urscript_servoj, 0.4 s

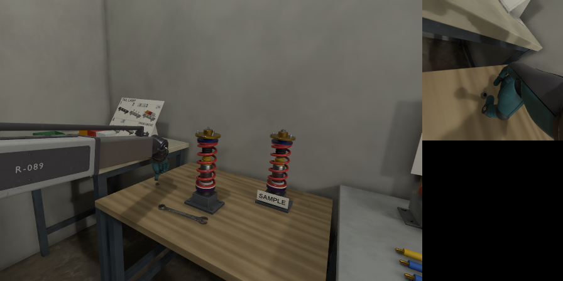R joints -6 82 240 19 -49 -31, 847 137 34, 0 0 -100, 88 48 0, 11, tips 17 26 104, 18 69 105, 6 37 87, -8 31 78, -18 33 70. Torso joints 561. Camera 48 -447 454, 91 35 -22, 37 -93 5
servoj([-0.0975, 1.4231, 0.240, 0.3241, -0.8478, -0.5457])
rq_move(224)
set_thumb([0.017, 0.026, 0.104])
set_index([0.018, 0.069, 0.105])
set_middle([0.006, 0.037, 0.087])
set_ring([-0.008, 0.031, 0.078])
set_little([-0.018, 0.033, 0.070])
set_torso([0.561])

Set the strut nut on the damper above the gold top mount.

servoj([-0.0992, 1.3985, 0.241, 0.3210, -0.8195, -0.5394])
rq_move(223)
set_index([0.017, 0.069, 0.105])
set_little([-0.018, 0.032, 0.071])
